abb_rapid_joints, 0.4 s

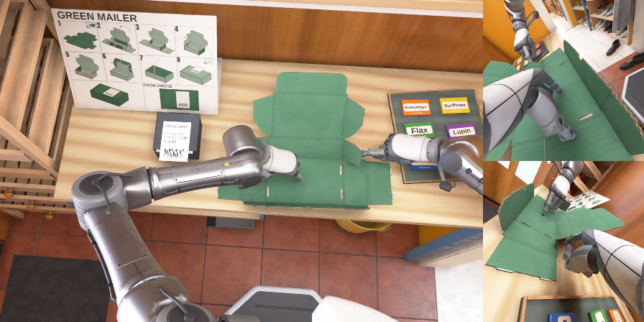R joints 31 55 -49 99 95 -40 -51, 586 -214 23, 10 21 -97, 26 94 23, 0, tips 27 85 102, 30 119 131, 6 44 71, -11 41 63. L joints 45 46 -72 110 71 -45 -19, 508 68 17, -4 -1 -100, -8 100 -1, 60, tips 10 2 134, 14 -102 136, 7 -47 79, -11 -44 70. Torso joints 816. Base. Camera 128 144 1246, 33 3 -94, 7 -100 -1
T_ROB_R: MoveAbsJ [30.9,54.6,-48.8,99.2,94.9,-40.2,-51.0], vmax, fine, tool0;
T_ROB_R: g_MoveTo 0.0;
T_ROB_R: Set_thumb [27.2,85.4,101.8];
T_ROB_R: Set_index [30.5,119.0,130.9];
T_ROB_R: Set_middle [5.6,43.7,71.0];
T_ROB_R: Set_ring [-11.0,40.7,63.0];
T_ROB_L: MoveAbsJ [45.5,45.9,-72.2,110.0,70.7,-44.6,-18.7], vmax, fine, tool0;
T_ROB_L: g_MoveTo 59.7;
T_ROB_L: Set_thumb [10.1,1.6,133.8];
T_ROB_L: Set_index [14.2,-101.6,135.8];
T_ROB_L: Set_middle [6.8,-47.0,79.0];
T_ROB_L: Set_ring [-10.6,-43.6,69.7];
Set_torso [816.2];
Set_base [0.0,0.0,0.0];

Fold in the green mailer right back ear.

T_ROB_R: MoveAbsJ [27.1,54.6,-51.8,112.1,66.8,-34.3,-23.3], vmax, fine, tool0;
T_ROB_R: Set_thumb [27.4,85.0,102.2];
T_ROB_R: Set_index [31.5,118.8,131.1];
T_ROB_R: Set_middle [5.8,43.5,69.5];
T_ROB_R: Set_ring [-11.0,40.7,62.9];
T_ROB_L: MoveAbsJ [45.4,45.0,-73.1,108.4,70.9,-44.9,-19.6], vmax, fine, tool0;
T_ROB_L: g_MoveTo 60.3;
T_ROB_L: Set_thumb [9.1,1.2,133.8];
T_ROB_L: Set_index [16.1,-102.9,135.8];
T_ROB_L: Set_middle [6.9,-47.0,78.3];
T_ROB_L: Set_ring [-10.6,-43.4,69.3];
Set_torso [815.2];
